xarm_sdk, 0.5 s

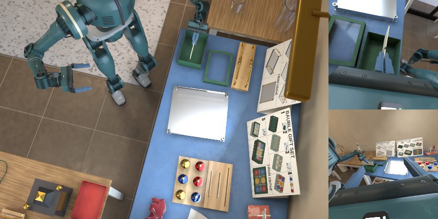R 311 -301 407, 48 88 -7, 88 -48 6, 110. L 349 329 126, 41 -53 -74, -78 -62 1, 2. Base. Camera 1033 -385 1802, -26 19 -95, 60 80 0
right.set_servo_cartesian([310.5, -300.6, 407.1, 140.1, -84.8, 101.3])
right.set_gripper_position(850)
left.set_servo_cartesian([349.3, 329.3, 126.3, 179.2, -42.0, -50.8])
left.set_gripper_position(17)
base.move(0.0, 0.0, 0.0)

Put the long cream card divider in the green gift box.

right.set_servo_cartesian([310.5, -300.5, 407.1, 140.2, -84.8, 101.3])
left.set_servo_cartesian([347.8, 332.0, 97.2, 179.0, -41.4, -50.7])
left.set_gripper_position(0)
base.move(0.2, -0.1, 0.0)
